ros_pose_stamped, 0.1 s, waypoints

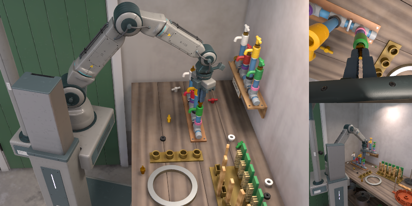R 257 -509 973, 0 -1 -100, -70 -71 1, 6. Base. Camera -893 -564 1898, 75 17 -64, 23 -97 1
pose: {position: {x: 0.2571, y: -0.5088, z: 0.9735}, orientation: {x: 0.926, y: -0.379, z: 0.000, w: 0.003}}
gripper: {position: 0.0061}
base: {forward: 0.0000, left: 0.0000, turn_left: 0.000}

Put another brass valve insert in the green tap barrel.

pose: {position: {x: 0.2568, y: -0.5087, z: 0.9584}, orientation: {x: 0.925, y: -0.381, z: 0.000, w: 0.003}}
gripper: {position: 0.0002}
